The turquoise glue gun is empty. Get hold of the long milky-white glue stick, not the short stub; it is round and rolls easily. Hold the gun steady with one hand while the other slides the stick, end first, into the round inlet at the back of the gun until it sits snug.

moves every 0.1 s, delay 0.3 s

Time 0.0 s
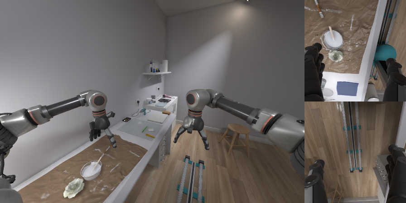C518 R548585355500600500411500546126t500425645i523574647m500574647r477574647e590539285 L434588363500600500589500454126t500576645i523426647m500426647r477426647e369547314

hold
Ri500503499r500503499
Ri500511495r500511495
Ri500517491r500517491
Ri500521487r500521487
Ri500516489r500516489
Ri500511492r500511492
Ri500507495r500507495
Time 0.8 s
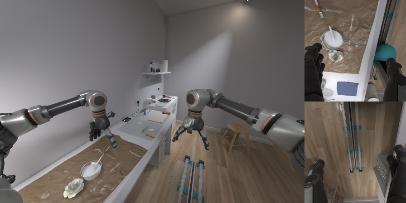C518 R548585355500600500411500546126t500425645i523589639m500574647r477589639e590539285 L434588363500600500589500454126t500576645i523426647m500426647r477426647e369547314

hold
Ri500502498r500502498
B501500502
Ri500501499r500501499 B504500508
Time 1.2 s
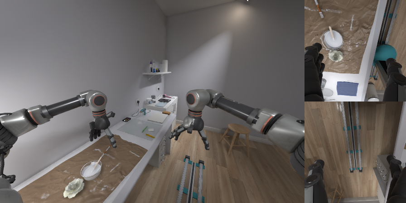C518 R548585355500600500411500546126t500424645i523602630m500574647r477602630e590539285 L434588363500600500589500454126t500576645i523426647m500426647r477426647e369547314

Ri500502498r500502498 B509500516
B514500523
Ri500504496r500504496 B518500531
Ri500504496r500504496 B522499538
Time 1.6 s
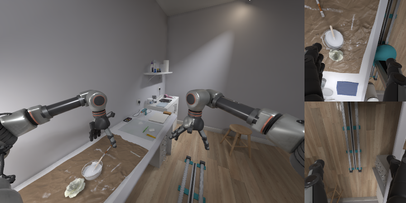C518 R548585355500600500411500546126t500424645i523600632m500574647r477600632e590539285 L434588363500600500589500454126t500576645i523426647m500426647r477426647e369547315

B527498545
B532497551
B536495557
B539493562
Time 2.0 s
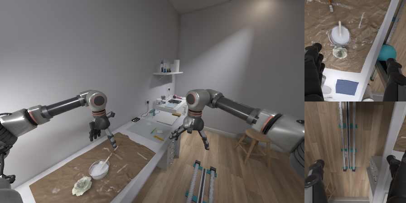C518 R548585355500600500411500546126t500424645i523599632m500574647r477599632e590539285 L434588363500600500589500454126t500576645i523426647m500426647r477426647e369547315

B543491567
B546488571
B548484575
B549480577
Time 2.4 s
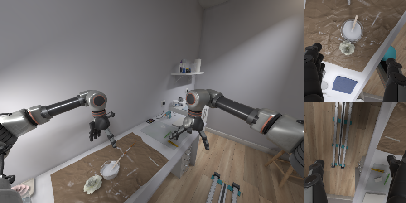C518 R548585355500600500411500546126t500424645i523599632m500574647r477599632e590539285 L434588363500600500589500454126t500576645i523426647m500426647r477426647e368547315

B550476579
B550473580
B548470581
B546467581
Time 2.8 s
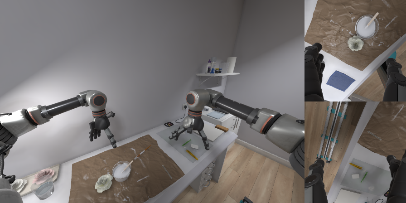C518 R548585355500600500411500546126t500424645i523599632m500574647r477599632e590539285 L434588363500600500589500454126t500576645i523426647m500426647r477426647e368547314

B543465580
B539463579
B535463576
B532463572
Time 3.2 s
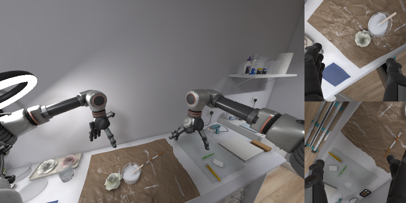C518 R548585355500600500411500546126t500424645i523599632m500574647r477599632e590539285 L434588363500600500589500454126t500576645i523426647m500426647r477426647e368547314

B527464569
B523465565
B519468559
B515471553
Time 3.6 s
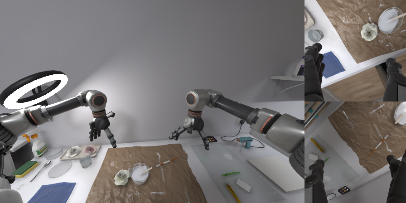C518 R548585355500600500411500546126t500424645i523599632m500574647r477599632e589539284 L434588363500600500589500454126t500576645i523426647m500426647r477426647e368547314

B512474547
B510477541
B507481534
B505486527
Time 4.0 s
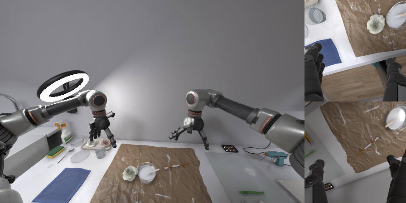C518 R548585355500600500411500546126t500424645i523599632m500574647r477599632e590539285 L434588363500600500589500454126t500576645i523426647m500426647r477426647e368547314

B503490519
B501494511
hold
hold
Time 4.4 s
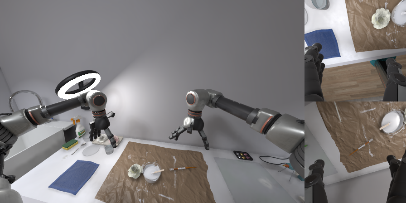C518 R548585355500600500411500546126t500424645i523599632m500574647r477599632e590539285 L434588363500600500589500454126t500576645i523426647m500426647r477426647e368547314

hold
hold
hold
R500505493t500503500i500503497m500497500r500503497 L508501503499494499500
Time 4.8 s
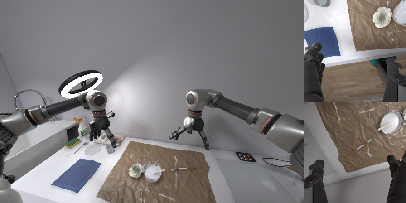C518 R548585355500600500411500546126t500424645i523599632m500574647r477599632e590539285 L434588363500600500589500454126t500576645i523426647m500426647r477426647e369547314

R501511487500499501500t500509500m500491500 L516503507498488499500
R502515484500498501500t500512500m500488500 L522505509497485499500e514490515
R502517481500498501500t500511500m500489500 L524505510497483498500
R501518479501498501500t500508499m500490499 L524505510497482498500
R501519477500497501500t500507499m500489499 L524505510498482498500e516495515
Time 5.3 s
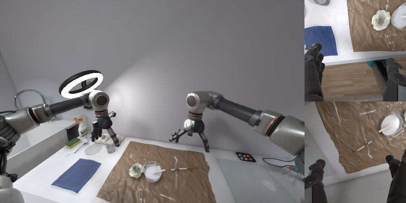C518 R548588352499600500411499545119t500430646i523599633m500567647r477599633e596541283 L439589365501600498594498465126t500576645i523426647m500426647r477426647e373544319

R502519477500497502500t500506500m500489500 L525505510498482498500
R502520478500498502500t500507500m500488498 L525506511497482498500
R501520478500498502500t500507500m500487494 L525505511497483497500
R501520477500498501500t500508500m500487489 L524505510497483497500
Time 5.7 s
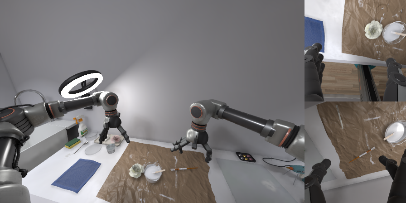C518 R549596342498600501409498541095t500441645i523599633m500553646r477599633e606545279 L450591369505600494600495492126t500576645i523426647m500426647r477426647e380541326

R501519477500498501500t500509499m500487486 L523505510497482498500
R501519477500497502500t500509498m500489490 L524505510498482498500
R501519477500497502500t500509494m500490495 L525505510498482498500
R501520477500498501500t500510491m500491498 L524505510497482498500
